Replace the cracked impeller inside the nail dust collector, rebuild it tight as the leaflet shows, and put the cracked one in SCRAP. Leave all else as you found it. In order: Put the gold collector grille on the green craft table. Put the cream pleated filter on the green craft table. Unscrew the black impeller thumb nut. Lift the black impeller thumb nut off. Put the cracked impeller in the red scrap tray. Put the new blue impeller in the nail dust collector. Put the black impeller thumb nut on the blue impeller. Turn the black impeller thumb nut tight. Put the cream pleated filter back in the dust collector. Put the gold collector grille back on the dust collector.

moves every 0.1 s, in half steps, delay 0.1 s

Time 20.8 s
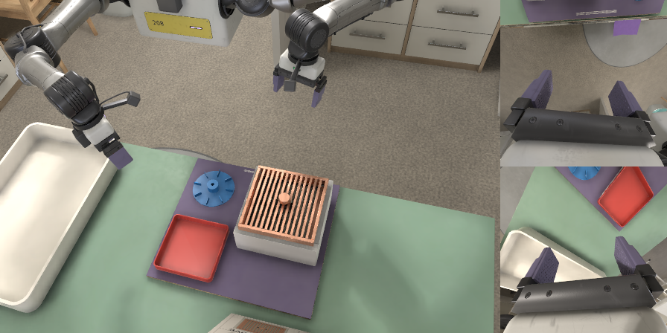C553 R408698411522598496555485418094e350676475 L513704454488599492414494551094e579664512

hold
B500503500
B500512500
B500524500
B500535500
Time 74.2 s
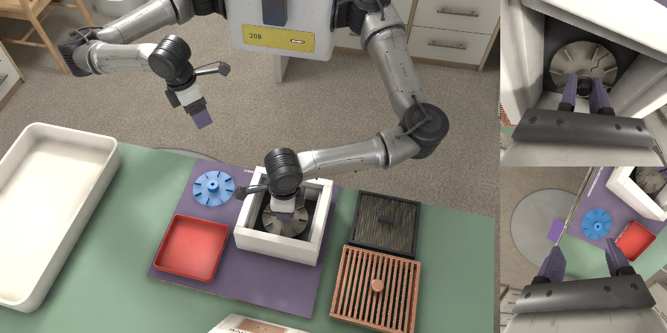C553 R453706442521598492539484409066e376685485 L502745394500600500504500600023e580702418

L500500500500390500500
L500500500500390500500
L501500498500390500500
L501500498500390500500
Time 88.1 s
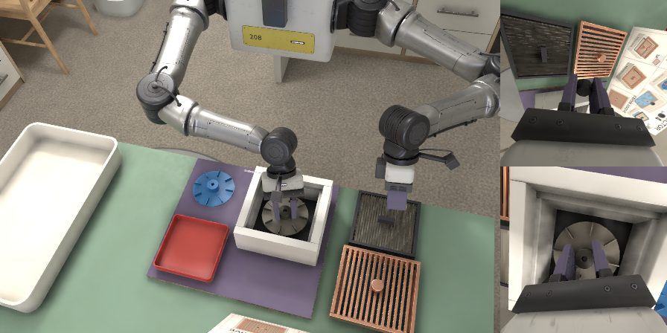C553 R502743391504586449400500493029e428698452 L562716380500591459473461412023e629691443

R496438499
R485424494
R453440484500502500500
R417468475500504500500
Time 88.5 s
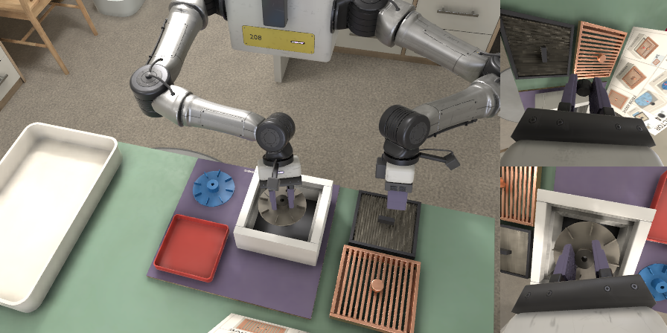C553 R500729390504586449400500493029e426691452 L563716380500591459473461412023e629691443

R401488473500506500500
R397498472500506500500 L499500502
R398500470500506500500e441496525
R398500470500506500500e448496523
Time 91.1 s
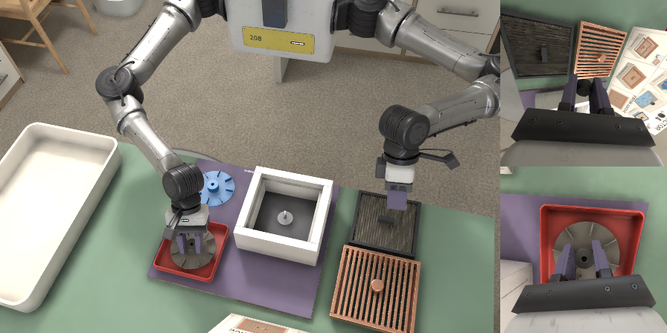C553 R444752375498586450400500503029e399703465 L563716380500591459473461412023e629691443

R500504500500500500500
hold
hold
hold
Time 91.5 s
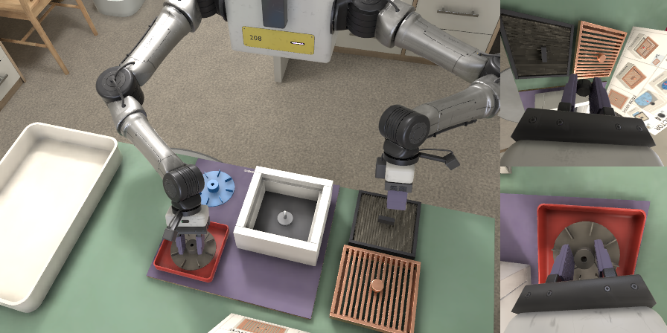C553 R444753375498586449400500504040e399703465 L563716380500591459473461412023e629691443

hold
hold
R500474500
R500446500
R500422500
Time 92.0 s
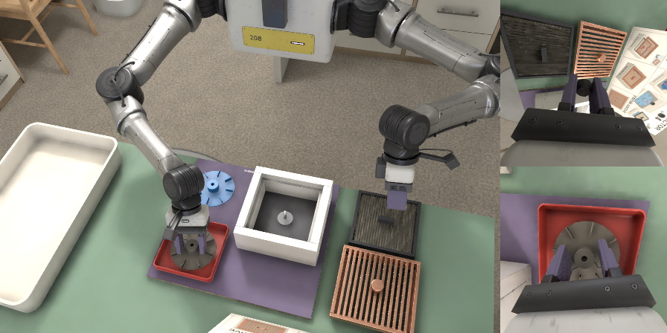C553 R444752375498586449400500504046e399702465 L563716380500591459473461412023e629691443

R500412504500500500508
R504410523500498500500
R511422545502498501500
R517448568502498501500e465464525
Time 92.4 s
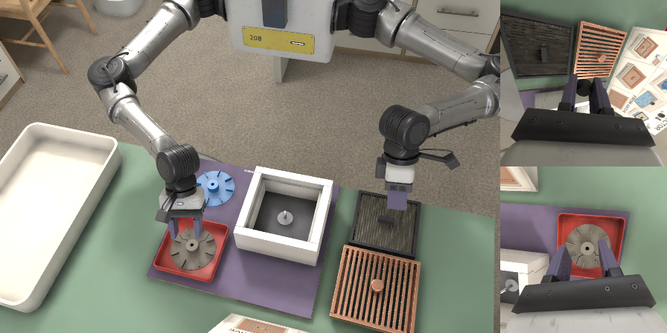C553 R444733377499586449400500503046e396693466 L563716380500591459473461412023e629691443

R521474585502496501500
R522492594502494501500
R523502596
R525502597503496499500
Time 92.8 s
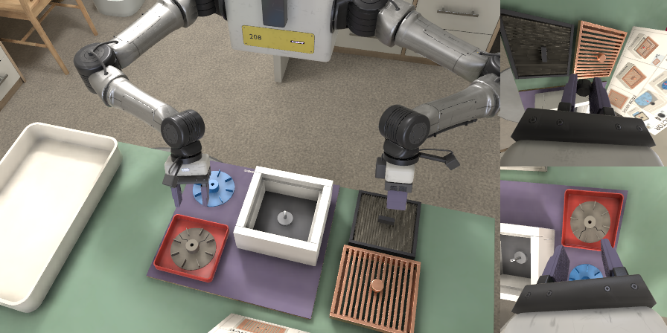C553 R448725394500586449400500500054e388688472 L562716380500591459473461412023e629690443

R524508595503494499500
R521530585e479510522
R517554568502498501500
R510574540503498499500
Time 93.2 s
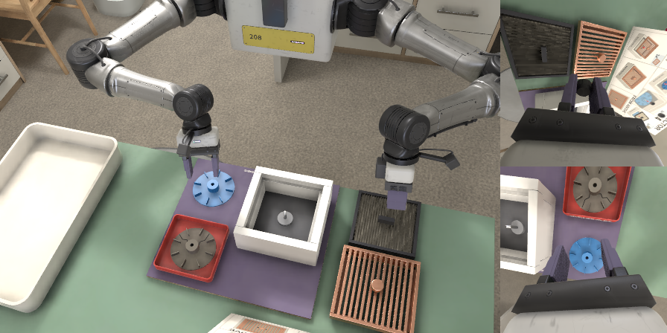C553 R453728414501586450400500497054e382689478 L562716380500591459473461412023e629690443

R504582517503498499500
R503564503
R500538500
R498518499
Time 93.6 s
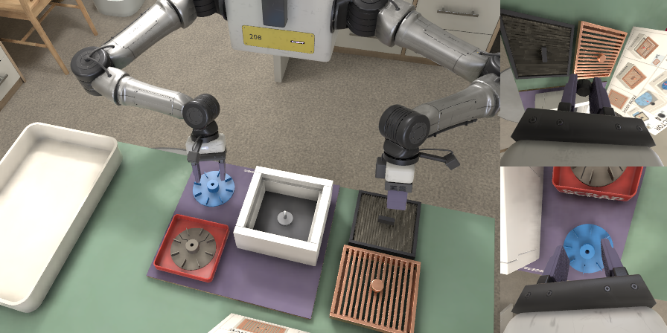C553 R455743420502587451400500496054e381698480 L563716380500591459473461412023e629690443

hold
R500502500
hold
hold
hold
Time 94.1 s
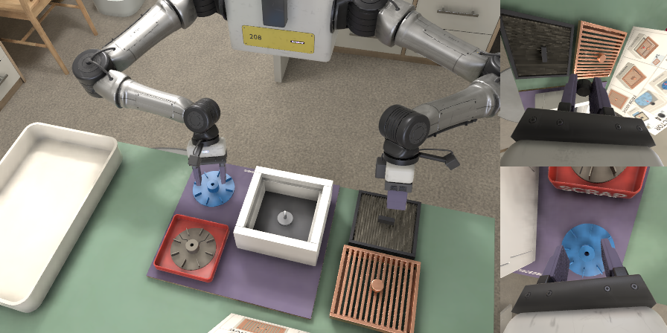C553 R455746420502587451400500496054e382700480 L563716380500591459473461412023e629690443

hold
R500518500500500500492
R498536499e502514501
R498540499
R500532500
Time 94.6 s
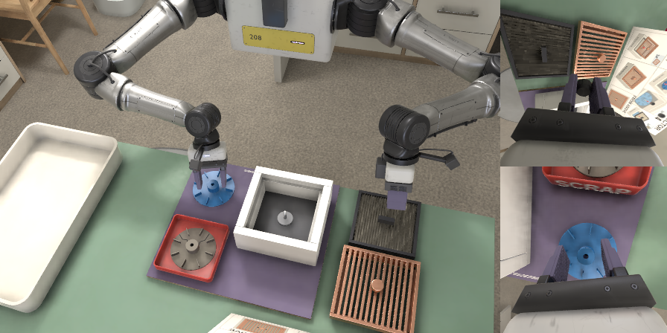C553 R455751419502587451400500496054e382702480 L563716380500591459473461412023e629691443

R500520500
hold
hold
R500500500500500500460
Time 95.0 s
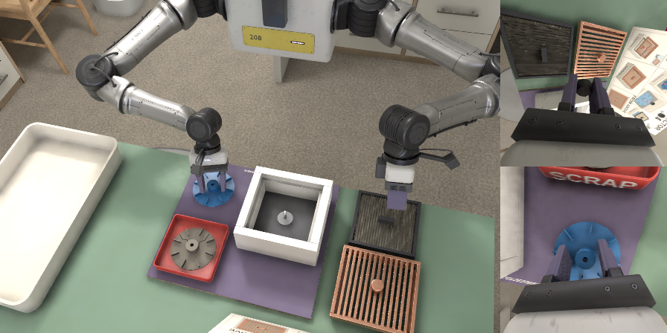C553 R455754420502587451400500496046e382704480 L563716380500591459473461412023e629691443

R500500500500500500460
R500500500500500500463
hold
hold
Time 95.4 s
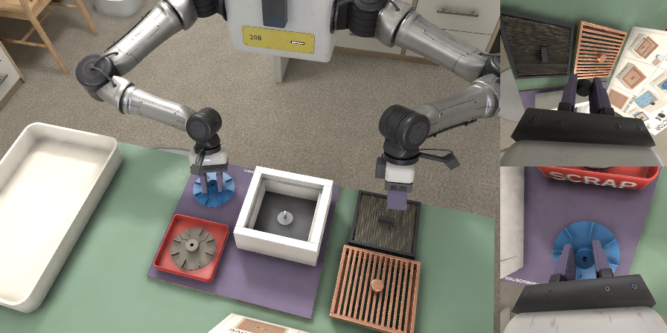C553 R455754420502587451400500496029e382704480 L562716380500591459473461412023e629691443

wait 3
R500478500
R500454500
R498430499
R503414499e498448493
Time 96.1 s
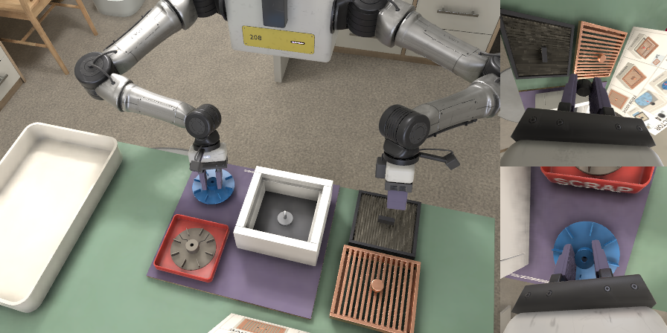C553 R455749420502587451400500496029e382702480 L563716380500591459473461412023e629691443

R511408493e508442484
R527412485e518448475
R550434470
R570458456
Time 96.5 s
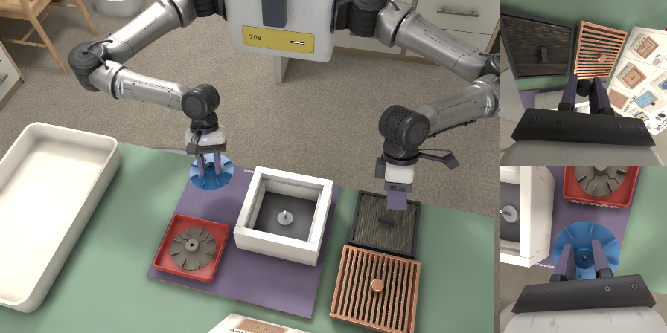C553 R457730418502587451400500496029e383690477 L562716380500591459473461412023e629691443

R582482452500498500500
R585494451
R585500451
R585500451e582492452
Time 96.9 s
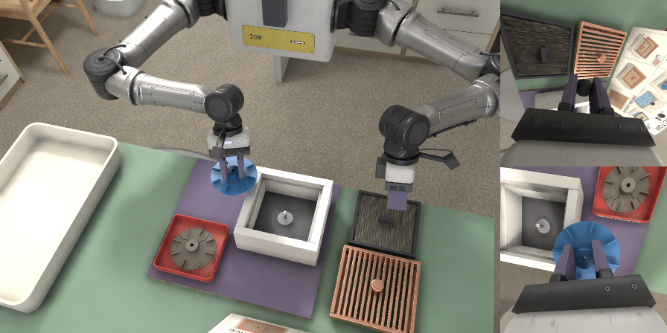C553 R474724408502587451400500495029e399688464 L563716380500591459473461412023e629690443

R586500449498498499500
R584502448
R577508454500498500500
R566516461
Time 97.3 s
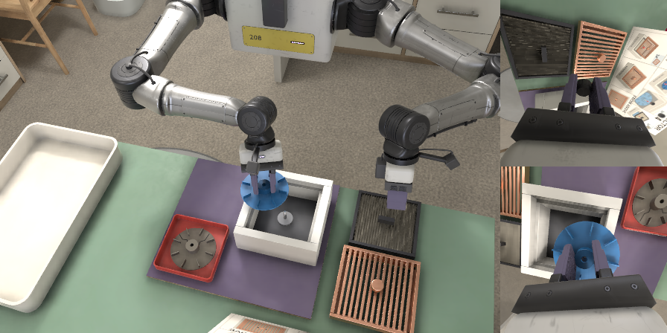C553 R493725396503587451400500495029e418687454 L562716380500591459473461412023e629691443

R539524476
R512526492
R498518499
R497508501
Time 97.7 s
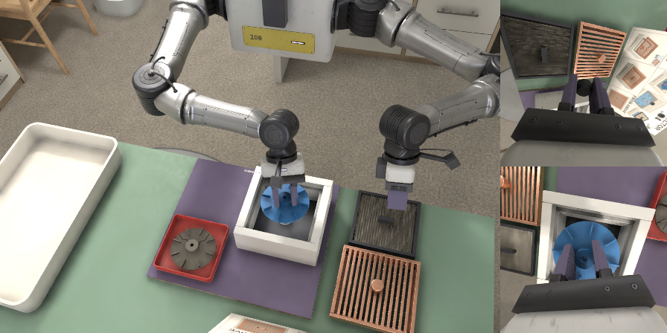C553 R502729391503587451400500494029e428689451 L563716380500591459473461412023e629691443

hold
hold
hold
hold
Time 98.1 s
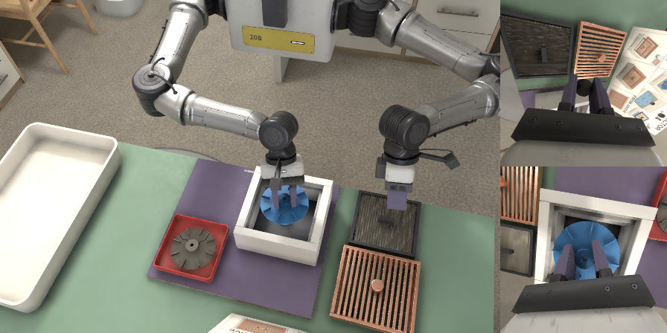C553 R502730391503587451400500494029e428690451 L563716380500591459473461412023e629691443

hold
R500500500
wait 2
R500522500
R500542500
R502542501
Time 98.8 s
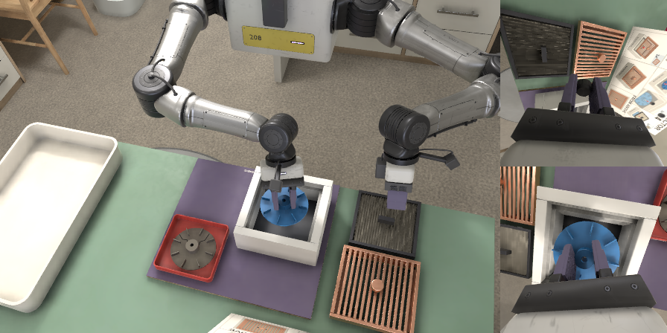C553 R502733391503587451400500494029e428691451 L562716380500591459473461412023e629691443

R499532502
R500524500
R500520500
R500520500
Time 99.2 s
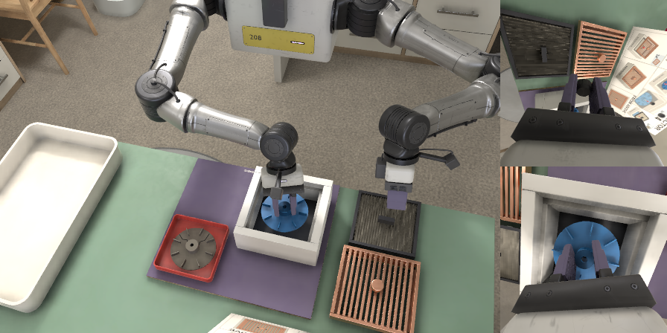C553 R502740391503587451400500494029e428696452 L562716380500591459473461412023e629691443

R500520500
R500520500
R500522500
R500524500
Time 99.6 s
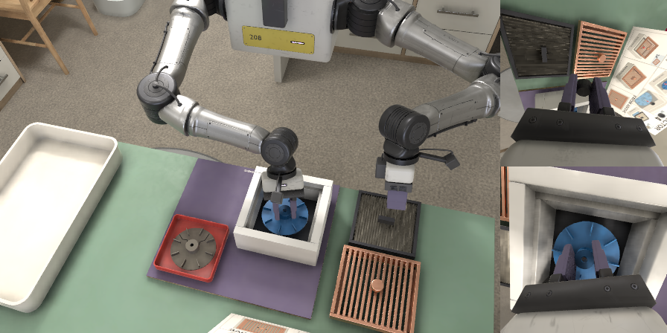C553 R502745391503587451400500494029e429698452 L562716380500591459473461412023e629691443

R500522500
R500512500
hold
hold
R500504500500500500515
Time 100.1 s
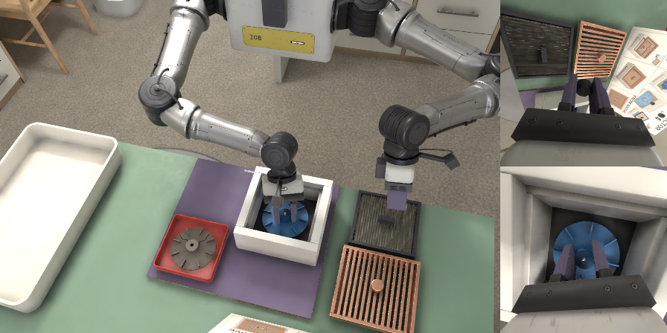C553 R502748391503587451400500494029e429701452 L562716380500591459473461412023e629691443

hold
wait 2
R500502500
hold
R498484499
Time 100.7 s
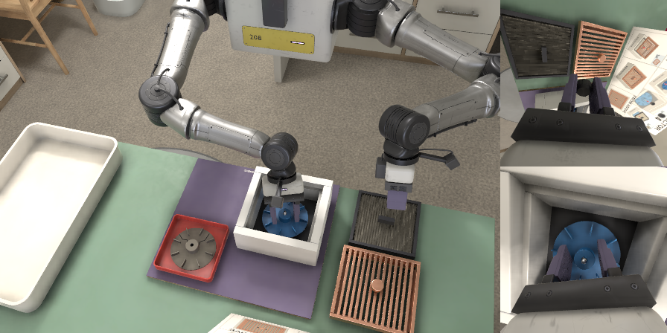C553 R502749391503587451400500494044e429701452 L563716380500591459473461412023e629691443

R500456500
R500428500 L486502503502500501500
R498408499 L460508509508498501500
R479406499500502500522 L433514513515494501500
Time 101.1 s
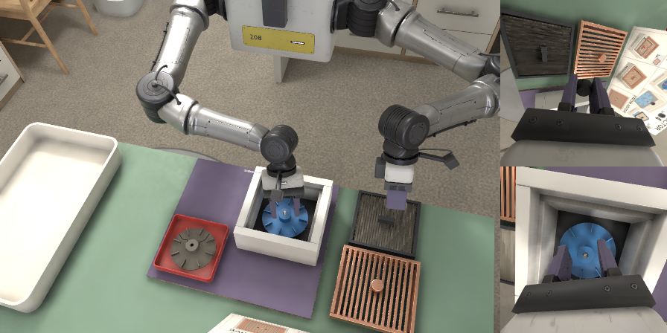C553 R502740391503587451400500494044e428696452 L562716380500592460474461412023e628691442

R450418496 L412516518516490502500
R420444496500504500500 L400518522518490503500
R403470496500506500500 L396520525521490501500
R395484495499506502500e424484531 L399518524521490501500e420506453
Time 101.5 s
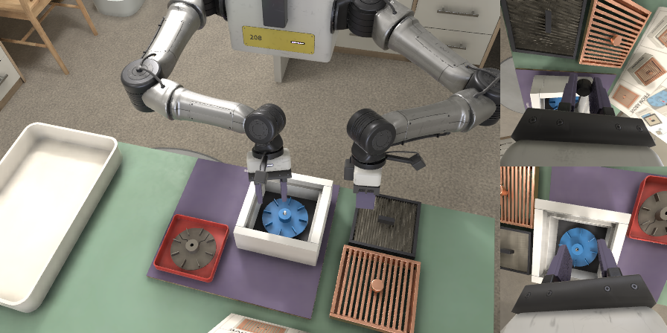C553 R492722391502587451400500496044e420687454 L544719384501596471480472406023e615693432

R393486494500506500500 L400518522520492503500e417506458
R393488494500506500500 L400518522520492503500e412510462
R393490496500506500500 L399520524521490501500e412510467
R393488496500506500500 L404520523518490503500e412514473
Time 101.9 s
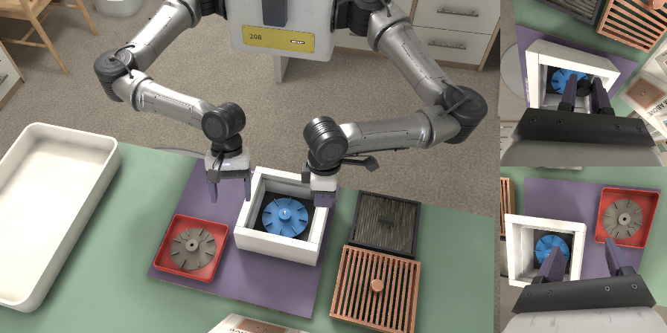C553 R469719390500587450400500500066e403684461 L521723389501599487487487402023e596695422

R395486495500508500500 L411524522516492502500e420516480
R408486495 L434528516512494502500e440514488
R429492497500504500500 L470532506506496502500e475518497
R456494496 L496524500e497514501
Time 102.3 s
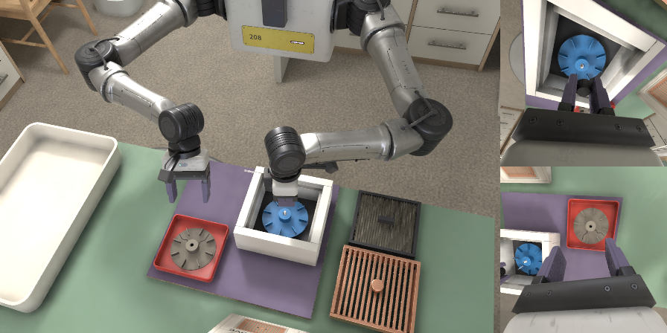C553 R446716389498587450400500505066e391684470 L502729394500600499493499400023e579698418

L504512500
R498500499 L503504499
hold
hold
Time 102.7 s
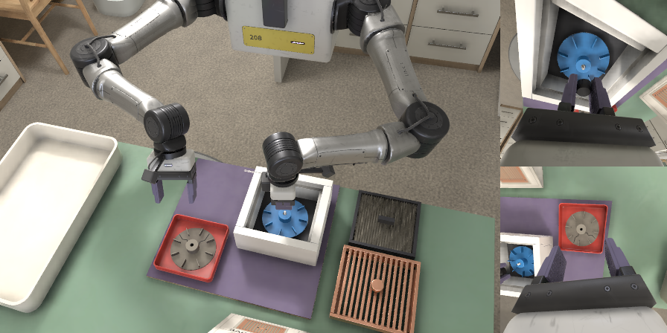C553 R441716388497587450400500506066e388684472 L502732394500600500494500400023e579700418

hold
R500500500
hold
hold
L502524501
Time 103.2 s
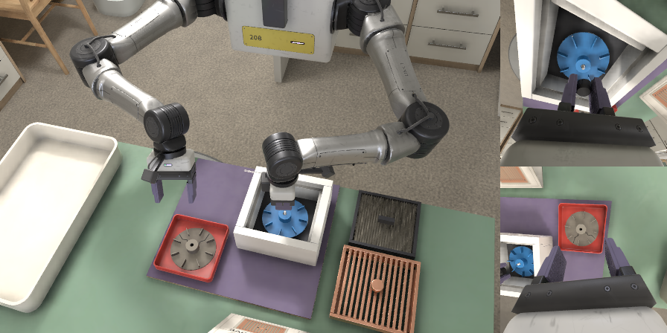C553 R440715388497587450400500506066e388684472 L502732394500600500494500400023e579700418

L502546501500502500500
L501550503
L502540501
L502528501
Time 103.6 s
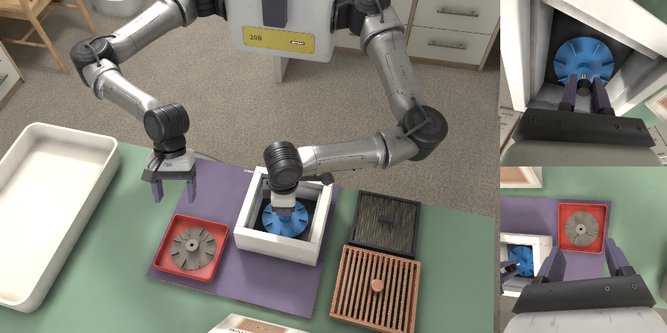C553 R440716388497587450400500506066e388684472 L502741394500600500493500400023e579704418

L502518501
L500514500
L500512500500508500500
L500508500501546498500
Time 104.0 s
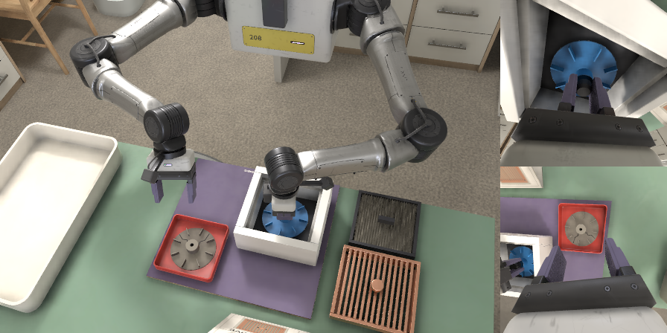C553 R440715388497587450400500506066e388684472 L502745394500600499492499400023e580706419

L500504500501588498500
L500504500500608500500
L500504500500610500500
L500504500500610500500
